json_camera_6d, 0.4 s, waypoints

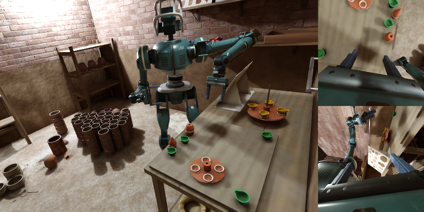R 4 -81 1271, 95 -12 -29, 15 99 8, 110. L 313 -42 992, -13 98 16, -74 -20 64, 74. Base. Camera 655, -13 -89 -43
{"right": {"position": [0.004, -0.081, 1.271], "rotation": [-0.272, 0.118, -0.955, 0.151, 0.985, 0.079], "gripper": 0.110}, "left": {"position": [0.313, -0.042, 0.992], "rotation": [-0.662, 0.034, -0.749, -0.739, -0.202, 0.643], "gripper": 0.074}, "base": [0.000, 0.000, 0.000]}

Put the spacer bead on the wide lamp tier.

{"right": {"position": [0.003, -0.081, 1.271], "rotation": [-0.272, 0.118, -0.955, 0.151, 0.985, 0.079], "gripper": 0.110}, "left": {"position": [0.186, 0.054, 1.021], "rotation": [-0.383, -0.069, -0.921, -0.920, -0.061, 0.387], "gripper": 0.074}, "base": [0.000, 0.000, 0.000]}
